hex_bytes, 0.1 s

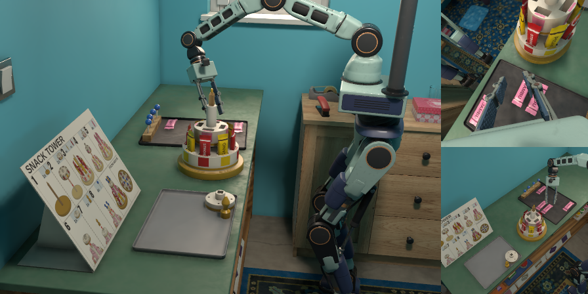R -10 625 1856, 33 84 -44, -80 0 -59, 45. Base. Camera 1518, 1 39 92, 100 -2 0

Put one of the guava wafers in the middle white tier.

7227EC81F6BF8FA968ACB800800800
